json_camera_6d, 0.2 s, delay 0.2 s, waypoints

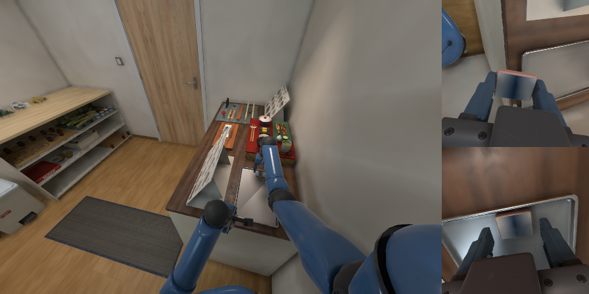R 250 149 911, 0 76 65, 97 16 -19, 67. L 41 305 620, 24 50 84, 40 -83 38, 54. Base. Head -9 41. Camera 1569, 0 -76 -65
{"right": {"position": [0.250, 0.149, 0.911], "rotation": [0.245, -0.631, 0.736, 0.970, 0.158, -0.187], "gripper": 0.067}, "left": {"position": [0.041, 0.305, 0.620], "rotation": [-0.885, -0.246, 0.396, 0.402, -0.833, 0.381], "gripper": 0.054}, "base": [0.000, 0.000, 0.000], "head": [-0.155, 0.711]}

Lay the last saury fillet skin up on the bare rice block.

{"right": {"position": [0.250, 0.156, 0.917], "rotation": [0.244, -0.632, 0.736, 0.970, 0.158, -0.186], "gripper": 0.067}, "left": {"position": [0.041, 0.305, 0.620], "rotation": [-0.885, -0.246, 0.396, 0.402, -0.833, 0.381], "gripper": 0.053}, "base": [0.000, 0.000, 0.000], "head": [-0.155, 0.711]}
